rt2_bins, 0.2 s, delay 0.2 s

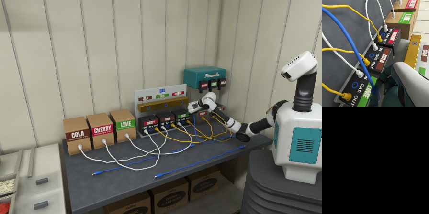R 568 -477 167, 26 -71 -65, 85 49 -19, 4, tips 18 33 106, 18 59 109, 6 45 63, -10 43 56, -22 42 51. Base. Camera 281 941 753, 33 -88 -35, -94 -35 0

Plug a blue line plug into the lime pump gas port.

0 139 119 97 139 130 148 255 128 128 128 128 128 128 128 128 128 128 128 128 128 128 128 128 128 128
